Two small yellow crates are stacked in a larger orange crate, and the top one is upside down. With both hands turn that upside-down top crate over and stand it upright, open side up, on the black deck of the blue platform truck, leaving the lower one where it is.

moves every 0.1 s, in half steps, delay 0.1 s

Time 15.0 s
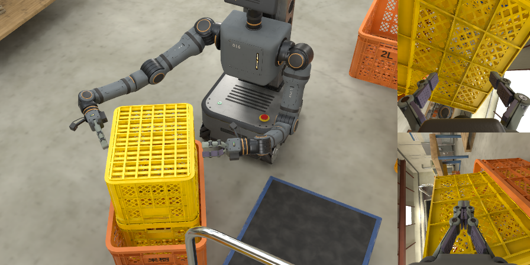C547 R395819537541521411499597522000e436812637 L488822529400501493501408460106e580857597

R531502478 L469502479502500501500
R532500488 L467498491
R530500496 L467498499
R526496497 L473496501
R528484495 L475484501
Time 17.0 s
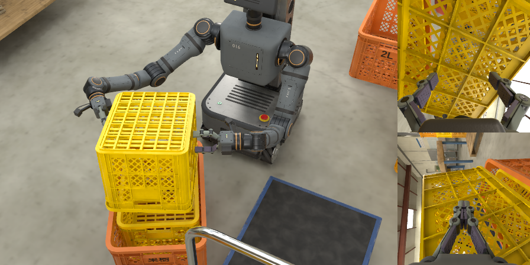C547 R401801539535518408500598519000e436821644 L482802523400502504498402480106e571845581

R539458515493494496500 L482444505454508508500
R538464513492492498500 L480450505454508508500
R539470511492492498500 L479456507454508510500
R537476508494494498500 L480464505456508510500
R538480506494494498500 L479470507455508512500
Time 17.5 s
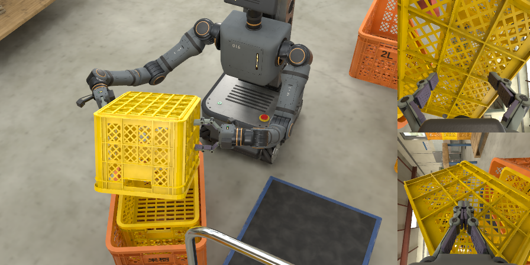C547 R404794544533514407501599515000e434823650 L482792522401501512500401516106e569838574

R538488504494494498500 L479478507455508512500
R537492502494494498500 L479484507456508515500
R537500500494494498500 L479490507456508515500
R535504495494494498500 L479494507458508515500
R535508495494494498500 L479498507456508515500
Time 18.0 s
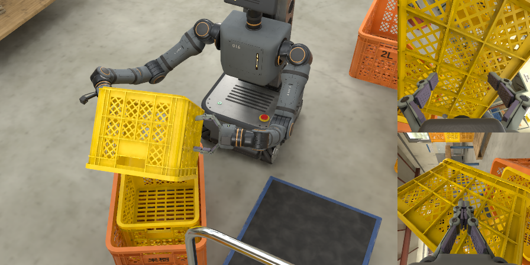C547 R405794547530511405501599512000e434826655 L483789521402501519509413549106e569835570

R533508493 L479500509458508515500
R532506490496496499500 L477500508458508517500
R532506488 L477500508458508517500
R530506488496496499500 L478500506458510517500
R531506486494494498500 L478500506458510517500
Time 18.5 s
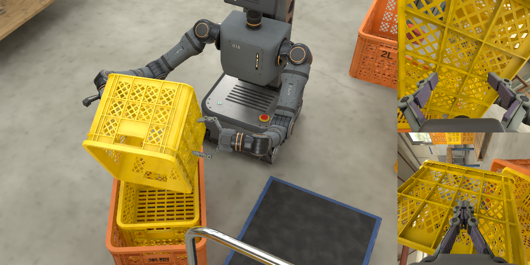C547 R406798547528510405501599511000e435829658 L483791520403502524517436575106e569833569

R530504483494496498500 L476500506458510517500
R530502483 L478502506458510517500
R528500481496496499500 L478502506460512516500
R528500481 L476502506460512516500
R527498478496496499500 L476502504460510516500
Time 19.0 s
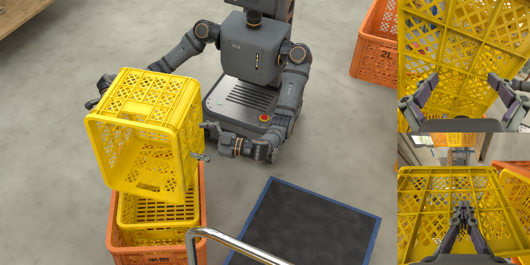C547 R407802546526508404502600509000e436832659 L483793518404502528526468591106e569830567

R527498478494496498500 L476504506458510515500
R525496476 L476504504458510515500
R525494476494496500500 L474504503458510515500
R523492475 L475504501460510516500
R523490475496496499500 L474504503459510513500
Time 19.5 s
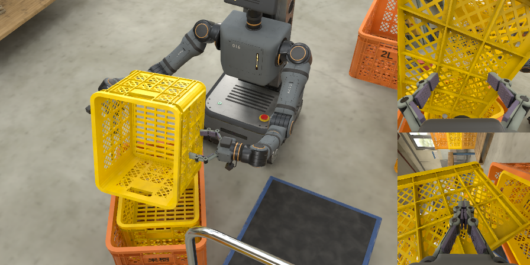C547 R407805543524507403502600508000e438834658 L482796515405503532532503595106e568826565

R523490475496496499500 L472506503459510513500
R522492475 L472508503459508513500
R523494475494496498500 L473514501459508513500
R522500473 L473518499459506513500
R523504475496496499500 L471524498459504513500
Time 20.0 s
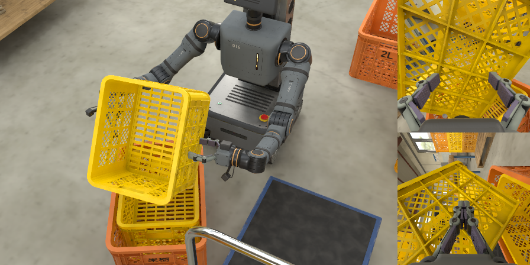C547 R406807540521506402501600507000e440834655 L482798512407504535534538586106e566821563

R522510475496496499500 L469528498459500512500
R521514477496496499500 L469536498459500512500
R521520477496496499500 L470540496459498512500
R523524477 L470546496459498513500
R523528477496496499500 L470550496461496514500
